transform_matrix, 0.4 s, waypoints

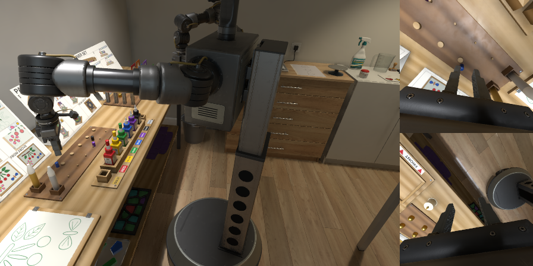R 416 -443 174, 0 0 -100, -98 18 0, 50. L 578 358 85, 0 0 -100, -67 75 0, 25. Base. Camera -164 882 668, 26 -80 -54, -94 -34 5
right matrix: -0.181 -0.984 0.002 0.416 -0.984 0.181 -0.004 -0.443 0.003 -0.003 -1.000 0.174; gripper: 0.050
left matrix: -0.746 -0.666 -0.005 0.578 -0.666 0.746 -0.001 0.358 0.004 0.002 -1.000 0.085; gripper: 0.025
base: 0.000 0.000 0.000

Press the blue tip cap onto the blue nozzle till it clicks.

right matrix: -0.181 -0.984 0.001 0.416 -0.984 0.181 -0.003 -0.443 0.003 -0.002 -1.000 0.174
left matrix: -0.543 -0.840 0.005 0.600 -0.840 0.543 0.002 0.365 -0.005 -0.003 -1.000 0.074
